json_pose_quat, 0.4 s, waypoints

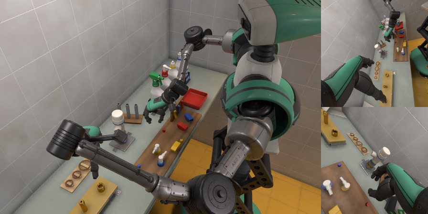R 391 0 997, 1 -1 -100, 99 13 1, 31, tips 15 24 124, 24 70 125, 6 70 125, -10 41 66, -22 39 60. L 439 422 1259, 0 1 -100, -35 94 1, 96, tips 15 12 123, 21 -106 124, 4 -106 125, -13 -107 122, -28 -104 102. Base. Camera 156 784 1823, 19 -72 -67, -97 -24 -2
{"right": {"position": [0.391, 0.000, 0.997], "rotation": [0.005, 0.659, 0.752, 0.001], "gripper": 0.031, "thumb": [0.015, 0.024, 0.124], "index": [0.024, 0.070, 0.125], "middle": [0.006, 0.070, 0.125], "ring": [-0.010, 0.041, 0.066], "little": [-0.022, 0.039, 0.060]}, "left": {"position": [0.439, 0.422, 1.259], "rotation": [0.002, -0.176, 0.984, 0.003], "gripper": 0.096, "thumb": [0.015, 0.012, 0.123], "index": [0.021, -0.106, 0.124], "middle": [0.004, -0.106, 0.125], "ring": [-0.013, -0.107, 0.122], "little": [-0.028, -0.104, 0.102]}, "base": [0.000, 0.000, 0.000]}

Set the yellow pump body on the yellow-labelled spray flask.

{"right": {"position": [0.371, 0.050, 0.928], "rotation": [0.006, 0.698, 0.716, 0.002], "thumb": [0.014, 0.023, 0.125], "index": [0.024, 0.069, 0.125], "little": [-0.021, 0.039, 0.060]}, "left": {"position": [0.438, 0.422, 1.259]}}
